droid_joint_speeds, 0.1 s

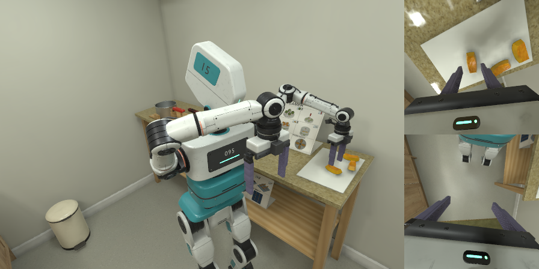R joints 139 13 -101 84 -43 97 -111, 372 -21 318, 0 0 -100, 0 100 0, 128. L joints 43 117 -55 102 108 -77 -13, 259 596 78, 0 0 -100, 5 100 0, 56. Torso joints 372. Base. Camera 789 -461 800, -79 42 -45, 51 86 -9

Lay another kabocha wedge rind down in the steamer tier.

[0.00, 0.01, 0.00, 0.01, 0.00, 0.00, 0.00, 0.00, -0.06, -0.13, -0.26, 0.00, -0.11, 0.30, 0.02, 0.56, 0.001, 0.000, 0.000, 0.00]
